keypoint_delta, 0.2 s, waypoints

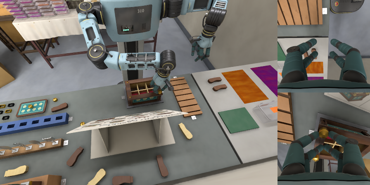R 108 596 442, -6 99 8, -89 -1 -45, 20, tips 18 -18 131, 19 18 131, -19 7 128, -19 -7 127. L 344 510 612, 0 100 -1, -16 1 99, 32, tips 19 24 131, 19 -25 132, -19 -23 131, -19 24 131. Base. Camera 691, 0 82 57, 100 1 0

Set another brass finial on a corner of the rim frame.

R502500500492499492515500514t500508497i500486495m500499500r500501500 L500500500499500504501500495i500500500m500500500r500500500 B500500500
